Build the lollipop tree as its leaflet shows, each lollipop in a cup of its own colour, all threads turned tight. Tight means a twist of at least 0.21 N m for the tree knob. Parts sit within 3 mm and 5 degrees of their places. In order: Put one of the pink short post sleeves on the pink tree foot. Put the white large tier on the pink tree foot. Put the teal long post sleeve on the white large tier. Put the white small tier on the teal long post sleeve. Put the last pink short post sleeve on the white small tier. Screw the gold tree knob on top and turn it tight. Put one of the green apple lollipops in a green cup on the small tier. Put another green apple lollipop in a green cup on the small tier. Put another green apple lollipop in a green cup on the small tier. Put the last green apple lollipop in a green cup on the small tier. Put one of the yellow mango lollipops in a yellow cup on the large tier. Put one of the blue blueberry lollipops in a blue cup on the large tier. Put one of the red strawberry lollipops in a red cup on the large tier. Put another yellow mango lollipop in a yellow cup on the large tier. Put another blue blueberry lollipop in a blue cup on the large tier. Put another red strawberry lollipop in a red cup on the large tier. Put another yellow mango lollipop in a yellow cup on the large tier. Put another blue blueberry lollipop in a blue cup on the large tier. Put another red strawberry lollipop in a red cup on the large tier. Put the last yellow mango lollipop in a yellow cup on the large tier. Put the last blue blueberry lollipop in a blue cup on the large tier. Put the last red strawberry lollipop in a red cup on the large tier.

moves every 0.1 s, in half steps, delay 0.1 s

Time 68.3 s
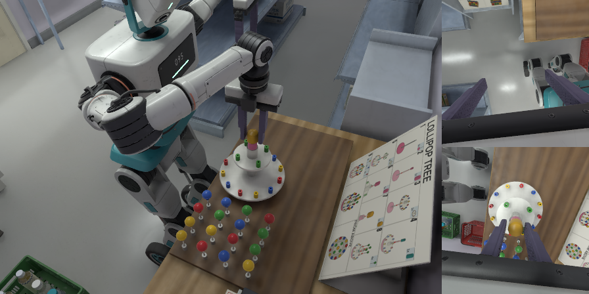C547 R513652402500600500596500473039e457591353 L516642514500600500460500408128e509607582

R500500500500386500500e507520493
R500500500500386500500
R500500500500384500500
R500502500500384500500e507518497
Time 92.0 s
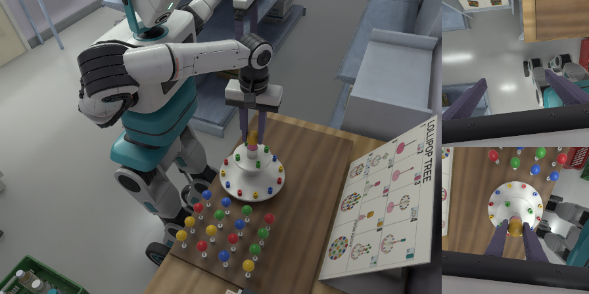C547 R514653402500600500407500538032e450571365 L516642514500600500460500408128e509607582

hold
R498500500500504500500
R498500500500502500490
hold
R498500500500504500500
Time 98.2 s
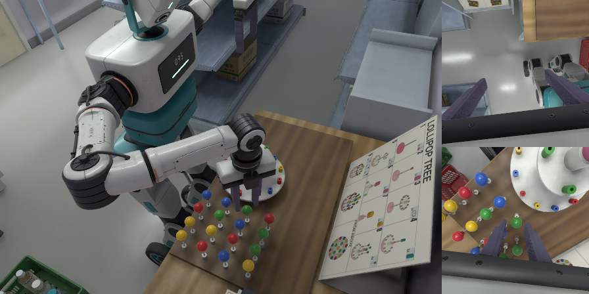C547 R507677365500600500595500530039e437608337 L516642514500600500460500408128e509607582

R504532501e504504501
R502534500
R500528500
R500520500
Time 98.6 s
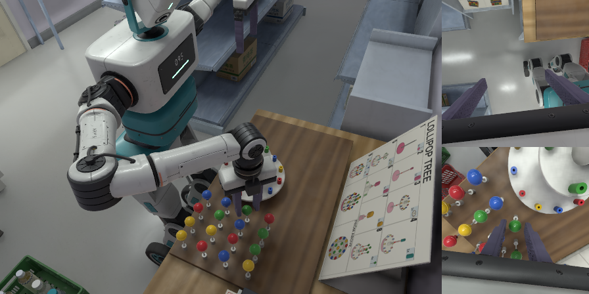C547 R508684365499600500595500530039e439609337 L516642514500600500460500408128e509607582

R500510500
hold
R500500500
R500500500500500500482
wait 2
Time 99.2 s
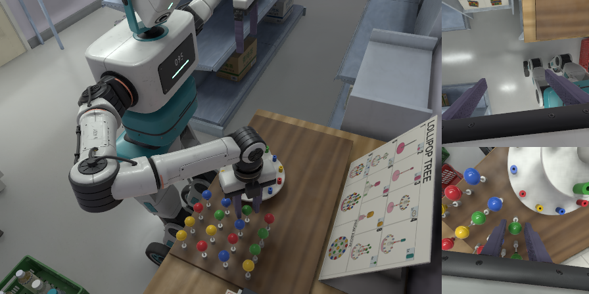C547 R508686365500600500595500530039e439610337 L516642514500600500460500408128e509607582

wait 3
R500500500500500500494
hold
hold
R500480500
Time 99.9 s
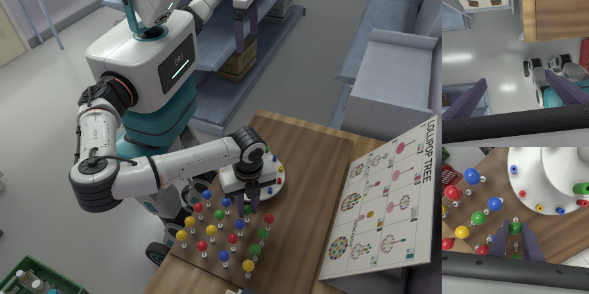C547 R508686365499600500595500530026e439610337 L516642514500600500460500408128e509607582

R500458500
R498440500500504500500
R497428504500510500500
R496418513500516500500
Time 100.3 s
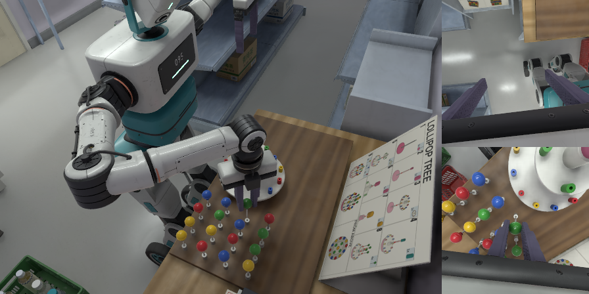C547 R508676365500600500596500528026e438608337 L516642514500600500460500408128e509607582

R493410529500520500500e502456513
R486414548500524500500
R481424564500524500500
R479438575500524502500
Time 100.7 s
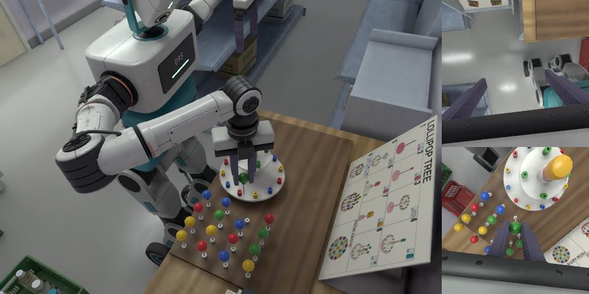C547 R505657374501600500599499512026e438599340 L516642514500600500460500408128e509606582

R477448583500522502500
R479454588502524500500
R485454589502526500500e522452536
R501456587502522500500e535450547
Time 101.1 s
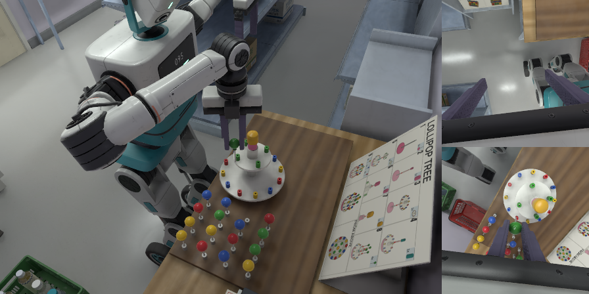C547 R501645392501600500600499493026e442591345 L516642514500600500460500408128e509607582

R520458585502520500500e546456553
R537472567502520500500e548468551
R544492548500518500500
R535522530500518498500
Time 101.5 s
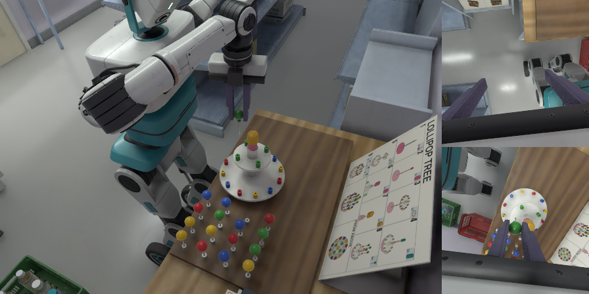C547 R506637409500600499597500477026e451581356 L516642515500600500460500408128e509607582

R521544518500516498500
R509546506502510498500
R504538501
R500522500
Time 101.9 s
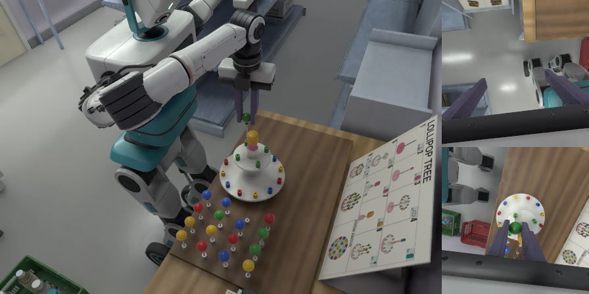C547 R510646412500600500595500468026e457582359 L516642514500600500460500408128e509607582

hold
hold
hold
R500502498
R498502498
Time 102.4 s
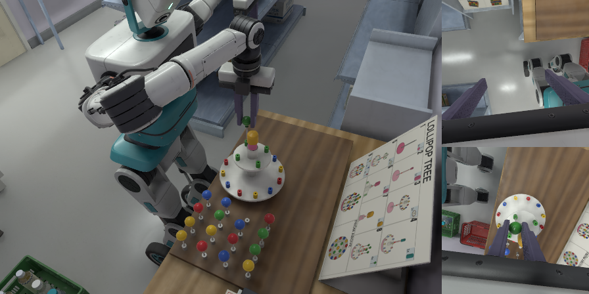C547 R510648412500600500595500468026e457583358 L516642514500600500460500408128e509607582

hold
R500502500
R500510500
R500518500
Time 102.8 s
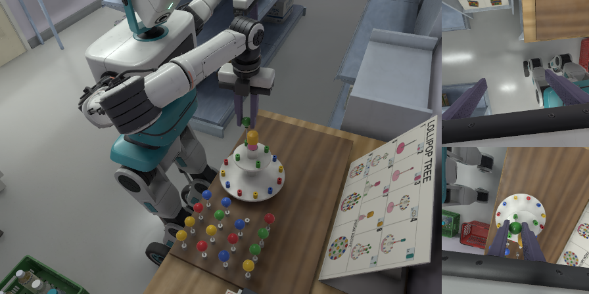C547 R510648412500600500595500468026e457583358 L516642514500600500460500408128e509607582

R500524500
R500524500
R500514498
hold
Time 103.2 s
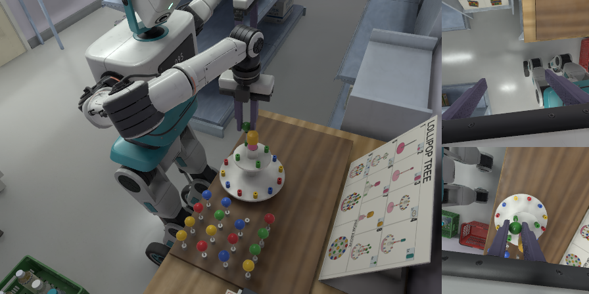C547 R510653412500600500595500468026e458585357 L516642514500600500460500408128e509607582

R500500500
hold
R500500500498500500510
hold
R500500500500500500500
